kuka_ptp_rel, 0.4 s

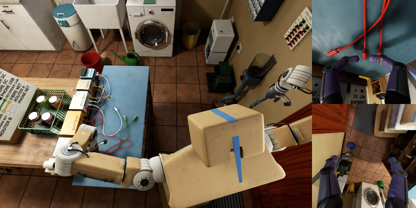R joints 11 131 7 129 -74 42 44, 227 -438 266, 0 0 -100, 0 100 0, 126, tips 0 -74 146, 0 74 147. L joints -47 115 9 102 -60 2 140, 244 583 19, -15 21 -97, -92 -39 6, 21, tips 0 19 130, 0 -19 131. Torso joints 566. Base. Camera -54 227 1077, 47 -9 -88, -24 -97 -3

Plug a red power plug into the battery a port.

R: PTP_REL {A1 0.09, A2 -0.01, A3 -0.01, A4 0.07, A5 -0.02, A6 0.02, A7 0.03}
L: PTP_REL {A1 -4.04, A2 -0.33, A3 0.89, A4 -1.81, A5 3.77, A6 -2.19, A7 -0.52}
